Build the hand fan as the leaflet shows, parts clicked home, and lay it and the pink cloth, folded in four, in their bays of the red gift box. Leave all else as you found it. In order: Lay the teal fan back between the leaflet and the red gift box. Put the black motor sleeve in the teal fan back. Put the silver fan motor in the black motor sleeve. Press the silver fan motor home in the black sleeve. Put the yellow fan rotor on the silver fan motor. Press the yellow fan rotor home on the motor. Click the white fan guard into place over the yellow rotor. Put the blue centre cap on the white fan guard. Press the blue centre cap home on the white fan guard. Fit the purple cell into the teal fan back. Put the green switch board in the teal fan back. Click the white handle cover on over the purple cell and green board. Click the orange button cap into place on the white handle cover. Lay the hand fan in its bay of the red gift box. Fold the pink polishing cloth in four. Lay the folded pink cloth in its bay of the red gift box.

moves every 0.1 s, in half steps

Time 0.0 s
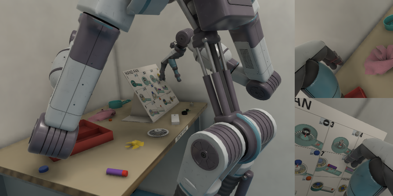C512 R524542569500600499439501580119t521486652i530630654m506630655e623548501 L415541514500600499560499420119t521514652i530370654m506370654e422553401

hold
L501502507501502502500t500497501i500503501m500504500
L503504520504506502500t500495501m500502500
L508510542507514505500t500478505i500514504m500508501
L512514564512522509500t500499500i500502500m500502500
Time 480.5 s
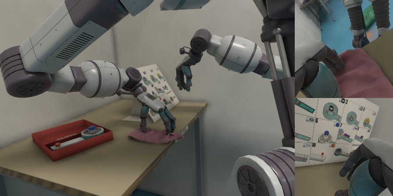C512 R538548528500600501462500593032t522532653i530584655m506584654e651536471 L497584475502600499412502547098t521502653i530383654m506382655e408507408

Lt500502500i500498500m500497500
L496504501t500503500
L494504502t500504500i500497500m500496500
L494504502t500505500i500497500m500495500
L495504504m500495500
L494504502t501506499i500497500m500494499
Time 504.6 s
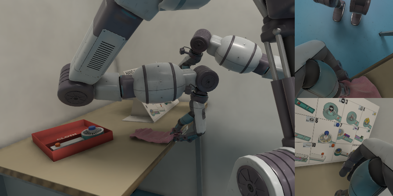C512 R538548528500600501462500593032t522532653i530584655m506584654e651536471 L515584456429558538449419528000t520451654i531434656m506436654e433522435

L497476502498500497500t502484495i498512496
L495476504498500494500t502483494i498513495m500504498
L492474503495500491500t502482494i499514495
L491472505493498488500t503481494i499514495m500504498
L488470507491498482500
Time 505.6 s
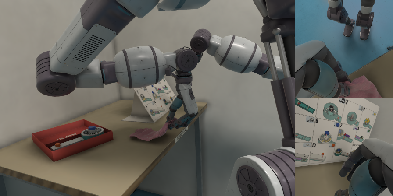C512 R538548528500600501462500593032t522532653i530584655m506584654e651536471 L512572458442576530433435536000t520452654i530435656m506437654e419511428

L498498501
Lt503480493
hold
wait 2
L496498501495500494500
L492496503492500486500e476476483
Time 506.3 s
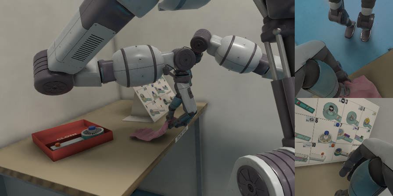C512 R538548528500600500462500593032t522532653i530584655m506584654e651536471 L511571459445579529431438537000t520452654i530435656m506437654e418510427

L485492507487500477500
L482488509485500468500
L477488510480500462500
L477488513479500460500
L476490514479500460500
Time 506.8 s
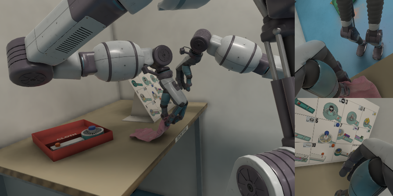C512 R538548528500600501462500593032t522532653i530584655m506584654e651536471 L508569461470594515417467545000t519452654i530435656m506437654e408500416

L474492515479500460500
L471496518479500460500
L469498519480500462500
L468502518480500462500
L468502518480500462500
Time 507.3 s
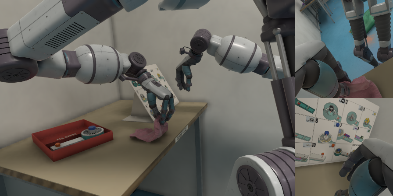C512 R538548528500600501462500593032t522532653i530584655m506584654e651536471 L502569464504600498412504547000t519452654i530435656m506437654e401495406

L468506518483500465500
L470508516484500470500
L471510515485500471500
L473512514485500474500
L474512515487500477500
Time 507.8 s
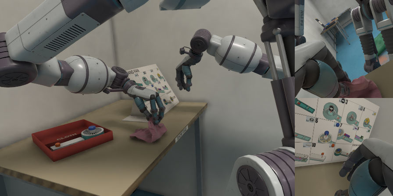C512 R538548528500600501462500593032t522532653i530584655m506584654e651536471 L495570467530594484417534544000t519452654i530435656m506437654e402498402

L476512514488500479500
L480510510491500482500
L485508507493500488500
hold
L498502501
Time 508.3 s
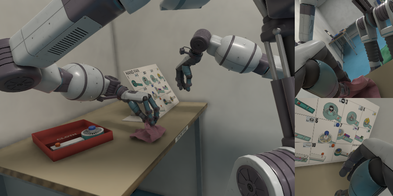C512 R538548528500600501462500593032t522532653i530584655m506584654e651536471 L492572469541589479421546541000t519452654i530435656m506437654e404501403

hold
hold
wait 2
L497500502499500498500e499496506
L492502503
L488506507498502497500
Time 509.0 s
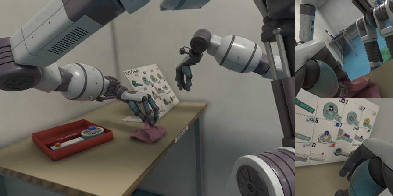C512 R538548528500600501462500593032t522532653i530584655m506584654e651536471 L491572469541589478422546541000t519452654i530435656m506437654e404501404

L483508508498502494500
L482508509497500492500
L480508510498500494500
L482510509498500497500
L483510511498500497500
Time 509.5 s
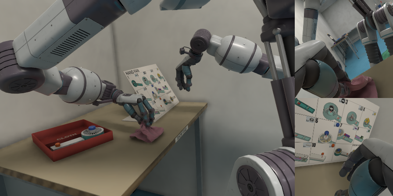C512 R538548528500600501462500593032t522532653i530584655m506584654e651536471 L487574472545586476424551541000t519452654i530435656m506437654e405503405

L485510510498500497500
L486510508498500497500
L486510508
L485508507499500498500
L489506506
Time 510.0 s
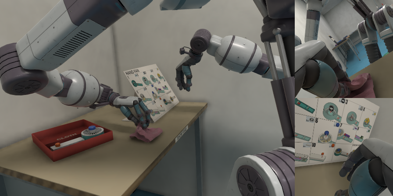C512 R538548528500600501462500593032t522532653i530584655m506584654e651536471 L483577474547584474426554540000t519452654i530435656m506437654e406504406

L492506503499500498500
hold
hold
hold
L500502500
L498504501
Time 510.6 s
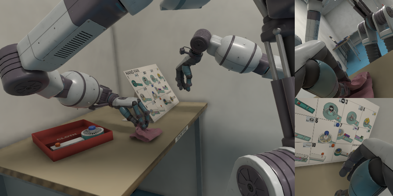C512 R538548528500600501462500593032t522532653i530584655m506584654e651536471 L482577474548584474426554539000t519452654i530435656m506437654e407505407

L497506502
L497508502
L497508502
L497506500
L496504501501500502500t503486496i500509497m500501499
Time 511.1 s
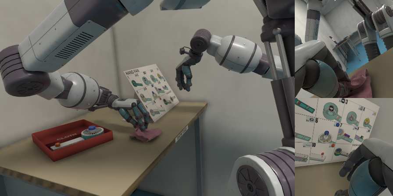C512 R538548528500600500462500593032t522532653i530584655m506584654e651536471 L481579475548584474426554539000t519452654i530435656m506437654e407506407

L494504502502500503500t502491498i500505498
L495504504503500508500t502499499i500494501m500496501
L497502502507500512500t502496499i500500499m500499501
L497500502510500515500t503499498i500495499m500496501e488478497
L497498502510500515500t503495498i500498498m501500500
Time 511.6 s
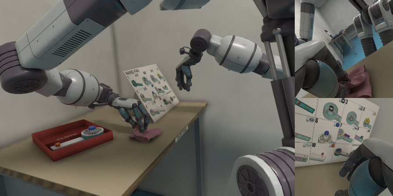C512 R538548528500600501462500593032t522532653i530584655m506584654e651536471 L480580475541588478422547542000t520453654i530434656m506434655e406504407

L497496502508500517500t503499498i500494496m500497499
L498498501509500518500t502499499i500495498m500499500
L497498502509500518500t501504500i500493499m500495500
L496498501511500517500t500506500i500496501m500495500
L496498501511500517500t499509501i500496502m500492500
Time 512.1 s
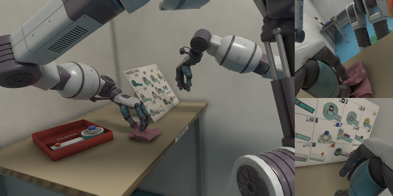C512 R538548528500600500462500593032t522532653i530584655m506584654e651536471 L479580476526596486416529545008t522455652i530425653m506428654e403499405

L497498500508500517500t499510501i500495502m500491500
L500498500507500515500t499511501i500492501m500490500
L502498499507500512500t500509500i500492500m500492500
L503498500506500508500m500495500
hold
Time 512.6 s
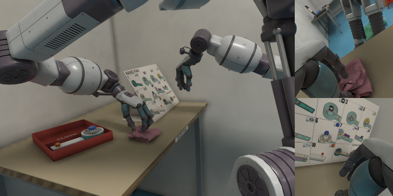C512 R538548528500600501462500593032t522532653i530584655m506584654e651536471 L478579477515599492413517547032t521468653i530416654m506416654e402496404

L500500500
hold
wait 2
L502500496503500508500
L503500495507500515500
L507500492511498524500
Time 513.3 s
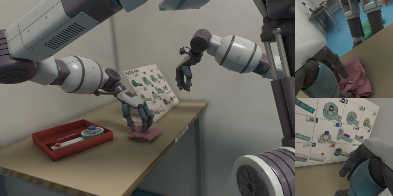C512 R538548528500600500462500593032t522532653i530584655m506584654e651536471 L478580476511599494413512547033t521468653i530415654m506415654e401496404

L507500489516498530500
L505502491519500534500
L502502493519500534500
L498502497515500529500e495488507
L493500501512500521500
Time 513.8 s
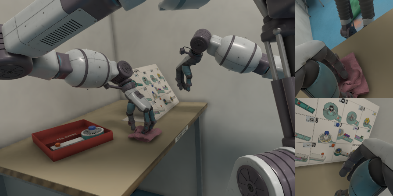C512 R538548528500600500462500593032t522532653i530584655m506584654e651536471 L478580475486599507413484546033t521468653i530415654m506415654e400492403

L488500504505500513500
L487500505502500506500
L488500507
L488500507501500502500
L488500507
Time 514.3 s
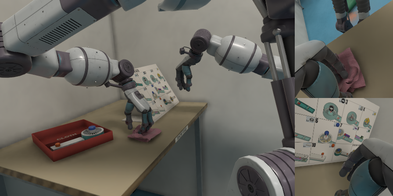C512 R538548528500600501462500593032t522532653i530584655m506584654e651536471 L475580476477597511415475546033t521468653i530415654m506415654e399491404

L488500507501500502500
L489500506501500502500
L491500505
hold
hold
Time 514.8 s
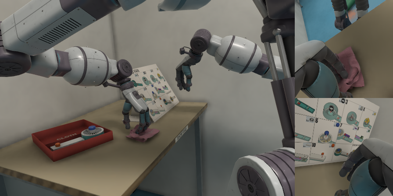C512 R538548528500600501462500593032t522532653i530584655m506584654e651536471 L472580478476596512415473545033t521468653i530415654m506415654e399491403

hold
L502494499
L502488499
L504480499
L508474497
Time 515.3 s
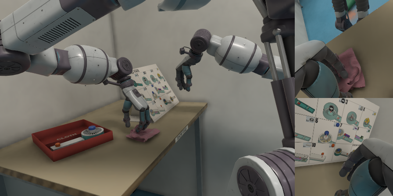C512 R538548528500600501462500593032t522532653i530584655m506584654e651536471 L473577478476596513415473545033t521468653i530415654m506415654e398490403

L515468496500500503500
L523464497501500504500
L533464500503500508500
L541462501505500509500
L544464501505500509500
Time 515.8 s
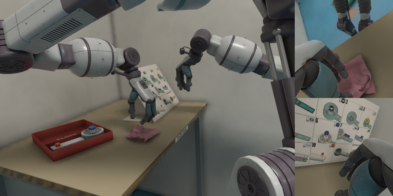C512 R538548528500600501462500593032t522532653i530584655m506584654e651536471 L480568477471594515417467544033t521468653i530415654m506415654e399489406

L543466499503500508500
L533472500502500506500
L523480500504500505500
L510490500
hold
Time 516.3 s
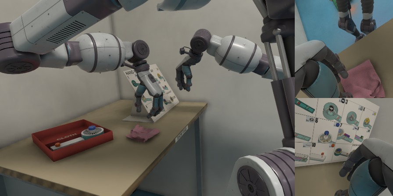C512 R538548528500600501462500593032t522532653i530584655m506584654e651536471 L486563477467593517418462543033t521468653i530415654m506415654e401490412

hold
hold
L494508499497500492500
L486516498490500485500
L472528494483500472500e487490467
L464536493480500462500
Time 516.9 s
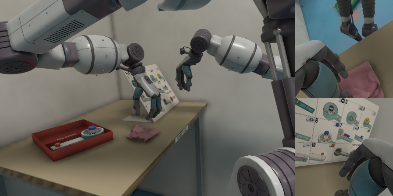C512 R538548528500600500462500593032t522532653i530584655m506584654e651536471 L484566476476596512415474546033t521468653i530415654m506415654e400490408

L462542494480500462500
L468544495484500467500
L480540498490500477500
L490538497
L499534498499500498500
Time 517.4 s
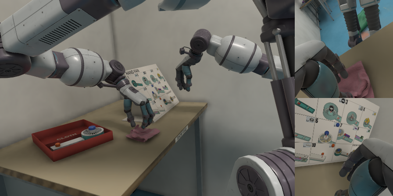C512 R538548528500600501462500593032t522532653i530584655m506584654e651536471 L478575475500600500412500547033t521468653i530415654m506415654e399492402

L500530500
L500526500
L500522500
L500514500
L500508500
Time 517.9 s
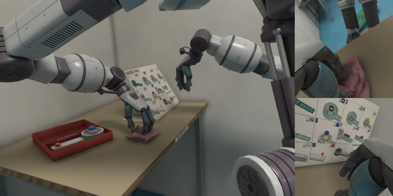C512 R538548528500600501462500593032t522532653i530584655m506584654e651536471 L478582475500600500412500547033t521468653i530415654m506415654e400495403

L500504500
hold
hold
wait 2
L500502500
L500504500
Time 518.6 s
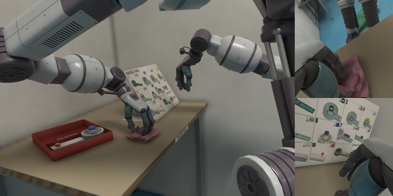C512 R538548528500600501462500593032t522532653i530584655m506584654e651536471 L478583475500600500412500547033t521468653i530415654m506415654e400495403

hold
L500504500
L500504500
L500506500
hold
